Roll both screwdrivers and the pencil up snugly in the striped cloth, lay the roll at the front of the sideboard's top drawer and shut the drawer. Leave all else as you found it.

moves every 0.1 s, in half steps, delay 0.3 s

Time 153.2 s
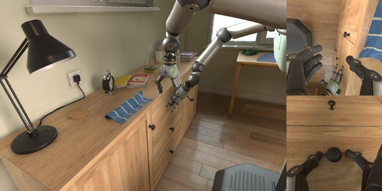C526 R546648521447582522462500408050t500465645i523602630m500533647r477602629e631537542 L526590447494600504413493549055t500537645i523465646m500464646r477464647e536488377

Rm500495500
Rt500505500m500495500
Rm500495500
Rt500505500m500495500
Rm500499500
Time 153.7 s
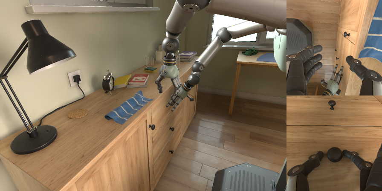C526 R546648521447582522462500407041t500467645i523602630m500526647r477602629e631537542 L526590447494600504413493549055t500537645i523465646m500464646r477464647e536488377

Rt500505500
Rt500505500m500501500
Rt500505500
Rt500505500
Rt500505500
Rt500506500
hold
Rt500506500
R492496500t500506500e489496495
R499494496
R506494491t500506500
R515498490t500506500
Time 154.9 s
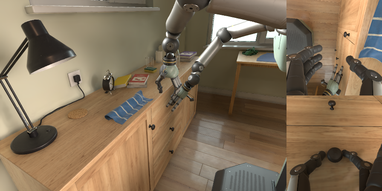C526 R546648521447582522462500407036t500471645i523602630m500524647r477602629e631537542 L526590447494600504413493549055t500537645i523465646m500464646r477464647e536488377

R523498485t500506498i500501499m500492498
R530498481t500516494i500498501m500477492r500496504
R533498478t500525489i500495504m500465483r500494505
R543498472501500498500t500528487i500493506m500463480r500494505
R550494468499500498500t500525489i500494504m500472485r500494505e511498507
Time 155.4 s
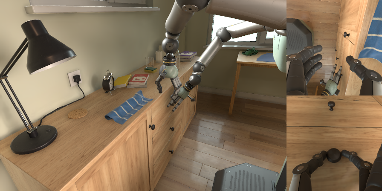C526 R548647519446581521463500407031t500475646i523602630m500523647r477602629e632536543 L526590447494600504413493549055t500537645i523465646m500464646r477464647e536488376

R561498467499500496500t500518492i500496503m500483492r500494505
R566500462498500493500t500493504i500510492m500514509r500506495
R569500461498500493500t500496504m500510508
R569498461498500493500t500498503m500507506r500508493e513504506
R569498461498500493500t500501502m500500503e511504505
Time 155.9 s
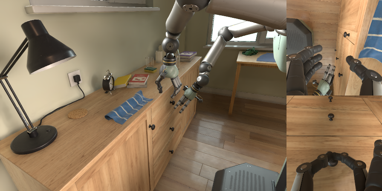C526 R560647512447582521463500407000t500490641i523592638m500501639r477595636e636536545 L526590447494600504413493549055t500537645i523465646m500464646r477464647e536488376

R568498463498500493500t500504501m500497501e514508504
R568500463496500493500t500505500m500495500e517510505
R567500460496500493500t500505500e512512501
R569500461498500491500t500506500m500497500e511516499
R566498464498500493500t500510495i500499500m500485492r500501499e511514499
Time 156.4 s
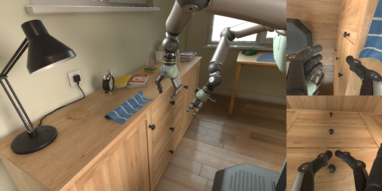C526 R579647502453586519463500407004t500487645i523601631m500509647r477601631e641538548 L526590447494600504413493549055t500537645i523465646m500464646r477464647e536489376

R554498469t500519489i500497503m500471482r500498502
R542500476t500514492i500491507m500477487r500491507
R523500485t500507497i500491507m500488495r500491507
R507500496t500501499i500493505m500495498r500492506
Rt500501499m500495498
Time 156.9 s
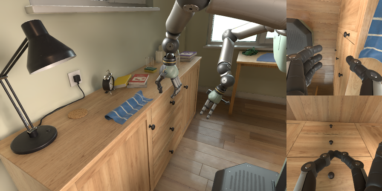C526 R595647493458589516464500407000t500492645i523600632m500505646r477600631e644541548 L526590447494600504413493549055t500537645i523465646m500464646r477464647e536489376

Rt500501499i500501499m500495498r500501499
Ri500505496m500496498r500503498
Ri500507495
Rt500500499m500499499r500503498
Rt500489500m500511500r500505496
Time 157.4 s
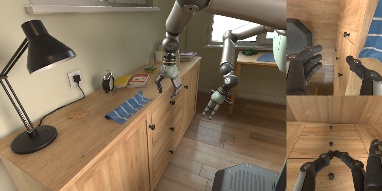C526 R599647490458589516463500407000t500491645i523588641m500505647r477590639e645542548 L526590447494600504413493549055t500537645i523465646m500464646r477464647e536488377

Rt500479501i500511491m500523501r500508494
Rt500476500m500526500r500507494
Rt500482500m500519500r500504496
Rt500490500i500507494r500503497
Rt500496500i500504496m500503500r500502498
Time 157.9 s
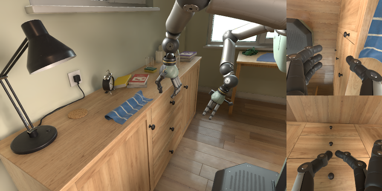C526 R599647490458589516463500407012t500484645i523593637m500514647r477597634e645542548 L526590447494600504413493549055t500537645i523465646m500464646r477464647e536488377

Rt500499500i500503497
hold
Rt500501500m500499500
hold
hold
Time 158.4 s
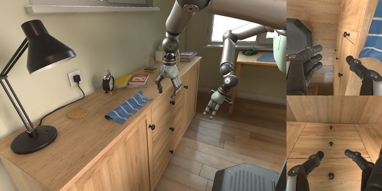C526 R599647490458589516463500407048t500467645i523602630m500532647r477602629e645542548 L526590447494600504413493549055t500537645i523465646m500464646r477464647e536488376

R511484491495500486500e495502496
R518466486488500474500e487494494
R520452489489502470500e476484496
R517442492491502473500e468466495
R510422494492504477500e459440499
R504406499493506481500e462422502
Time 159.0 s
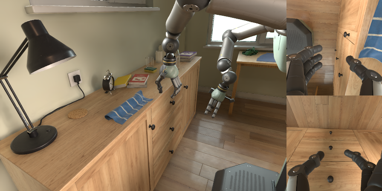C526 R601643488468594511464499407046t500467645i523603629m500531647r477602629e644541548 L526590447494600504413493549055t500537645i523465646m500464646r477464647e536489376

R500400500496504484500e461404500
R498396501495504486500e466380497
R489402509496500484500e482386499
R476412518498492485500e495396496
R461426529501480488500e501412496
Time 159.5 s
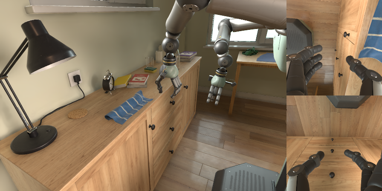C526 R603620488486599505461499408046t500467645i523603629m500531647r477602629e635524548 L526590447494600504413493549055t500537645i523465646m500464646r477464647e536488377

R452440539505472491500e502438494
R444448545506468491500e501456496
R444452547506466491500e493450486
R442452546506466493500e489440478
R445452543506470493500e487448478
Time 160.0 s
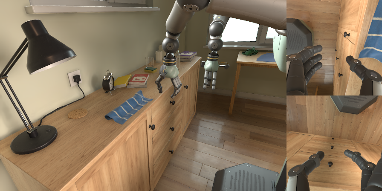C526 R594600495496600505476504403046t500467645i523603629m500531647r477602629e634499547 L526590447494600504413493549055t500537645i523465646m500464646r477464647e536488376

R467470528504480495500e490474485
R489490509
hold
hold
hold
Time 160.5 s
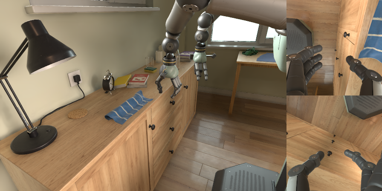C526 R581590506501600508501508400046t500467645i523603629m500531647r477602629e632487543 L526590447494600504413493549055t500537645i523465646m500464646r477464647e536488376

hold
hold
R504498501
hold
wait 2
R501500498t500498501i500499501m500501501r500499501
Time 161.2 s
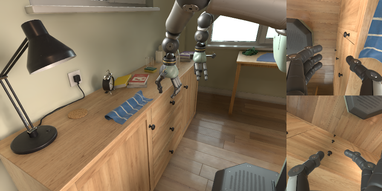C526 R581590506500600508501508400046t500467645i523603629m500531647r477602629e632486543 L526590447494600504413493549055t500537645i523465646m500464646r477464647e536488376

Rt500489503i500493506m500511503r500493506
Rt500474504i500483512m500524503r500483512
Rt500463501i500477515m500536500r500476515
Rt500466497i500478512r500478512
Rt500477495m500519497
Rm500510497
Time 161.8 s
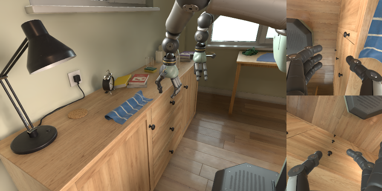C526 R581590506500600508501508400065t500458648i523596634m500541650r477596634e632487543 L526590447494600504413493549055t500537645i523465646m500464646r477464647e536488376

Rt500495498
hold
Ri500501500r500501500
Ri500507497r500508497
Ri500517491r500514493
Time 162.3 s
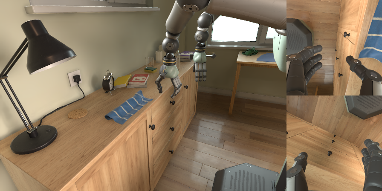C526 R581590506500600508501508400126t500426645i523575646m500572647r477575646e632487543 L526590447494600504413493549055t500537645i523465646m500464646r477464647e536488376

Ri500523486r500518490
Ri500519488r500520486
Ri500513490r500514490
Rr500510492
hold
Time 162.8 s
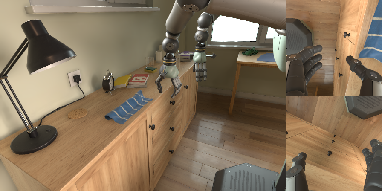C526 R581590506500600508501508400126t500424645i523589639m500574647r477587641e632487543 L526590447494600504413493549055t500537645i523465646m500464646r477464647e536488376

hold
R496518501503506513500t500503500m500497500
R489538503503514526500t500507500m500493500
R486546505502516530500t500510500m500490500
R484544506502516532500t500511500m500489500
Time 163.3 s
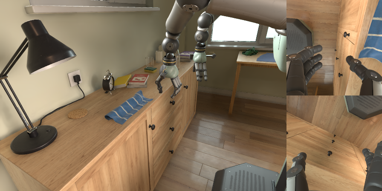C526 R581590506500600508501508400126t500424645i523598633m500574647r477602629e632487543 L526590447494600504413493549055t500537645i523465646m500464646r477464647e536488376

R484544504502516532500t500510500m500490500
R484544504504516530500t500508500m500490500
R485544502504514530500t500506500i500505496m500489500
R485546502502514530500t500506500m500489500e506544508
R486546505502516532500t500506499m500489500
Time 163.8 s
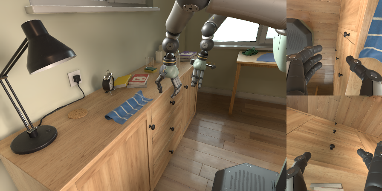C526 R577602507476596513484509402106t500437645i523598633m500560647r477602629e635496548 L526590447494600504413493549055t500537645i523465646m500464646r477464647e536488376

R484544504504516532500t500507499m500489500
R484544504504514530500t500508499m500488500
R482546504504514530500t500509500m500488500e515570506
R479550507504512530500t500509500m500495500e520570503
R475556510507508529500t500509500m500495500e496550493
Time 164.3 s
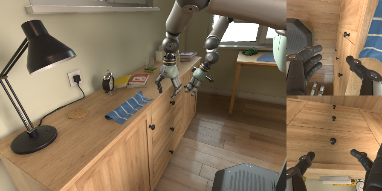C526 R571614509452585521468505405081t500446645i523601630m500544647r477602629e636510550 L526590447494600504413493549055t500537645i523465646m500464646r477464647e536489376

R472562513509504527500t500509500e455528469
R465566515511500528500t500509500e427528449
R458564518511498528500t500501500e452558454
R458566518512498526500t500505499i500500499m500489498r500498501e486600459
R464562517512498524500t500501500i500501499m500499500r500501500e503610459
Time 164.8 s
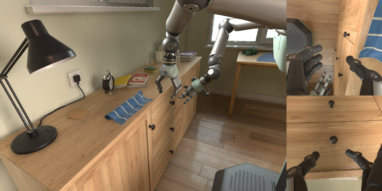C526 R565630511435569531458500409059t500457645i523602630m500534647r477602629e634525547 L526590447494600504413493549055t500537645i523465646m500464646r477464647e536488376

R479536509508496517500t500505500e500572469
R492510500t500504500e499526487
R498498499501498502500i500503497
hold
R501498498
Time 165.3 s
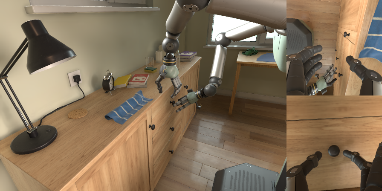C526 R555645516422551536458500409049t500462645i523600632m500529647r477602629e629544537 L526590447494600504413493549055t500537645i523465646m500464646r477464647e536488376

Ri500503497
hold
hold
R499496498
hold
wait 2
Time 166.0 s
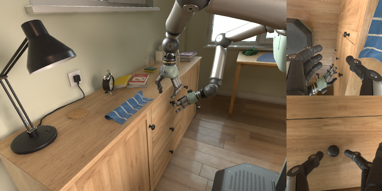C526 R555645516421550536458500409048t500466645i523600632m500531647r477603629e629545537 L526590447494600504413493549055t500537645i523465646m500464646r477464647e536488376

R486504505500504500500e513520499
R472510513500508500500e523534498
R471510517500508500500e525536499
R475506514e521532498
R481504509500502500500e517524498
R485500508e511516497
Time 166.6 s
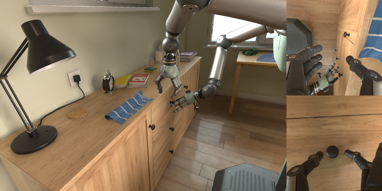C526 R551646517422550538456500410048t500466645i523600632m500531647r477603629e631548537 L526590447494600504413493549055t500537645i523465646m500464646r477464647e536488376

R488500507e509512498
R487498509e509510498
hold
hold
Rt500500501
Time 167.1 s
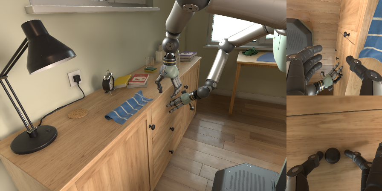C526 R545648520424550540454500411048t500466645i523600632m500531647r477603629e635553536 L526590447494600504413493549055t500537645i523465646m500464646r477464647e536488376

hold
Rt500501501i500503498m500498500
Rt500504501m500495500
Rm500495500
Rt500505500m500495500
Rt500505500m500495500
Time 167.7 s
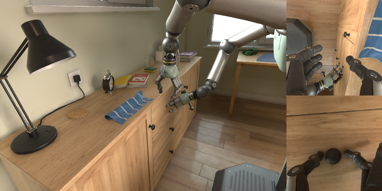C526 R545648520424551541453500412047t500467645i523600631m500531647r477603629e636554536 L526590447494600504413493549055t500537645i523465646m500464646r477464647e536488377

Rt500505500m500495500
Rt500505500m500495500
Rt500505500m500495500
Rt500505500m500495500
Rt500505500m500495500
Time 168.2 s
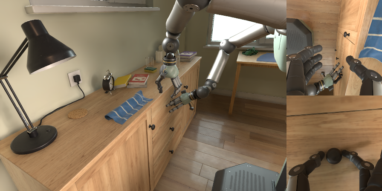C526 R546648521424551541453500412037t500469645i523602629m500524647r477603629e636554536 L526590447494600504413493549055t500537645i523465646m500464646r477464647e536488377

Rt500506500m500494500
Rm500500499
hold
Rt500506499m500501499
hold
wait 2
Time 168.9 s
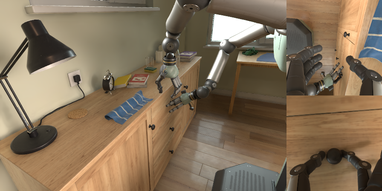C526 R546648521424551541452500412031t500471645i523602629m500520647r477603629e636554536 L526590447494600504413493549055t500537645i523465646m500464646r477464647e536488377

hold
Rt500505500
Rt500501500
Rt500510497i500497502m500485494r500497503
Rt500520493i500494505m500471487r500495504
Rt500527489i500494505m500463479r500494505
Rt500523491i500494505m500467481r500494505
Rt500523491i500494505m500467481r500494505
Rt500522492i500493505r500494505
Ri500493504r500493505
Ri500493504
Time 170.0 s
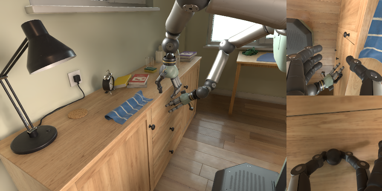C526 R545648521424551541452500412018t500478642i523596634m500513645r477597633e636555536 L526590447494600504413493549055t500537645i523465646m500464646r477464647e536488376

R502494494i500493504r500493504
R506494491i500493504r500493504e510506503
R513494489i500493504r500493504e514510504
R518494486e514508504
R521494483t500521492i500496502r500493504e512508501
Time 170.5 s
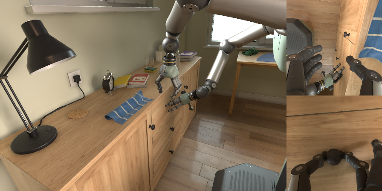C526 R545648521424551541452500412017t500478642i523586641m500513645r477593637e636555536 L526590447494600504413493549055t500537645i523465646m500464646r477464647e536488376

R526494480e514508502
R529494479e514508504
R528494481t500522491r500493504e512508503
R524494482e508506500
R519494484
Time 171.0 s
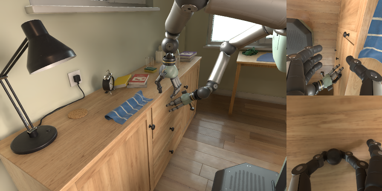C526 R547648520424550541453500412018t500478643i523579645m500513646r477589639e640557536 L525590447495600504413493549055t500537645i523465646m500464646r477464647e536488376

hold
hold
R504494495
hold
R508494492
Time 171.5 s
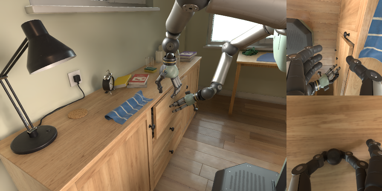C526 R552648517424550541453500412017t500478643i523579645m500513646r477589639e642558536 L526590447494600504413493549055t500537645i523465646m500464646r477464647e536488376

R531494479499496498500e519506507
R556494463498494493500e534508513
R572494455496492491500e544512514
R575494454496490491500e542510512
R570496455496490493500t500521492i500499500m500466479r500493504e545512510
R568496456496490493500e544512508
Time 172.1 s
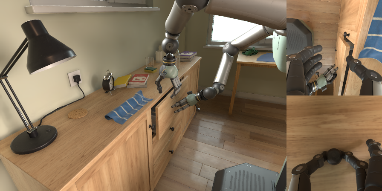C526 R557648514425552539454500411018t500478643i523579645m500514646r477588639e645560538 L525590447495600504413493549055t500537645i523465646m500464646r477464647e536488376

R570496455496490491500r500493504e548514507
R573496453496490491500e548512507
R573496453494490490500e551514503
R570496455494488490500e546510504
R568496454496488491500
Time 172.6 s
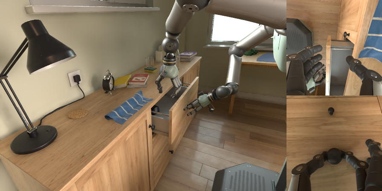C526 R575648504427559534458500409018t500479643i523577645m500515647r477584642e656564539 L526590447494600504413493549055t500537645i523465646m500464646r477464647e536488376

R568496456496488491500t500519493m500464477e537508500
R561498459e547514494
R549498466e546516492
R529498477e530506498
hold
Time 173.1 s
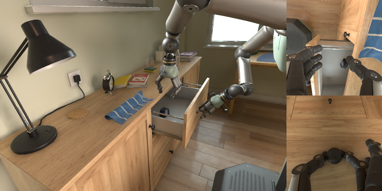C526 R592648494431566529461500408019t500479642i523577645m500516647r477582644e667569538 L526590447494600504413493549055t500537645i523465646m500464646r477464647e536488376

hold
hold
Rt500514496m500471484r500498501
Rt500505499m500489496r500499500
Rt500499500m500500501r500499500
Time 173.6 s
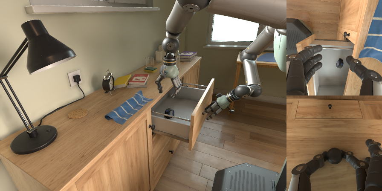C526 R599648491432567529461500408018t500480642i523577645m500516647r477582644e673573535 L526590447494600504413493549055t500537645i523465646m500464646r477464647e536488377

Rm500501500r500501500
Rt500499500r500501500
Rm500500499
Rt500498500m500502499
Rt500492501i500508496m500508498r500506496
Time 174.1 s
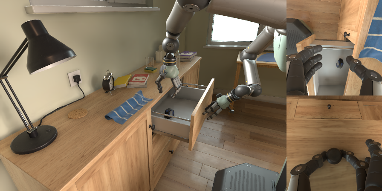C526 R599648490431567527463500407023t500477642i523577645m500518649r477582643e673572535 L526590447494600504413493549055t500537645i523465646m500464646r477464647e536488377

Rt500485502i500514492m500515498r500512492
Rt500482503i500514492m500513499r500513491
Rt500482502i500513492m500507500r500512491
Rt500484502i500510493m500501500r500509494
Rt500487501i500509494r500506496
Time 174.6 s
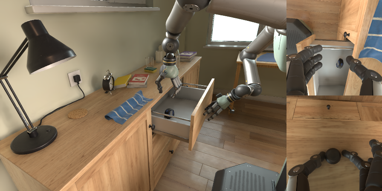C526 R599648490431567526465500406039t500471643i523586640m500528646r477589639e673572536 L526590447494600504413493549055t500537645i523465646m500464646r477464647e536488377

Ri500507494r500504497
Rr500502498
Rt500496500
Rt500498500r500502498
R499498502t500500501r500503497
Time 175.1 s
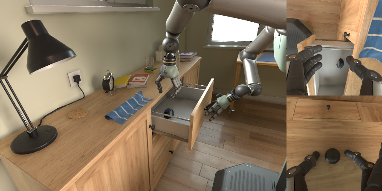C526 R599648490431567526464500407058t500456645i523601631m500531646r477601631e673572536 L526590447494600504413493549055t500537645i523465646m500464646r477464647e536488377

Rt500501500i500501500
Rt500502500
Rt500503500
Rt500503500
Rt500504500
Rt500505500
Rt500505500
Rt500505500
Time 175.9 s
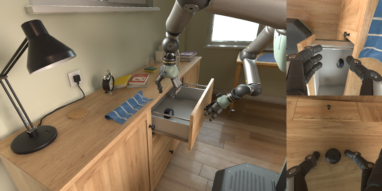C526 R599648490431567526464500407057t500457645i523603629m500531646r477600631e673572536 L526590447494600504413493549055t500537645i523465646m500464646r477464647e536488377

hold
Rt500504500
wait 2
R503498497499498498500
R516494488495494486500
R532490480490490475500t500500499
R532484482491486471500
R523480485495484474500t500501500
